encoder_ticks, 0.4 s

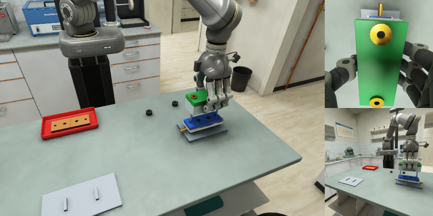R joints -40 47 -14 73 -8 72 4, 628 357 143, 0 1 -100, 100 3 0, 53, tips 0 -39 176, 30 37 178, 0 37 178, -30 37 178. Torso joints 837. Base. Camera 1121 -7 545, -74 30 -60, 36 93 2
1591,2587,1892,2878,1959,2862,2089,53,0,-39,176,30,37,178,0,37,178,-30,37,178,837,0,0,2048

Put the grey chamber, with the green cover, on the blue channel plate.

1591,2588,1892,2882,1961,2856,2090,38,0,-27,174,30,31,177,0,31,177,-30,31,177,838,0,0,2048
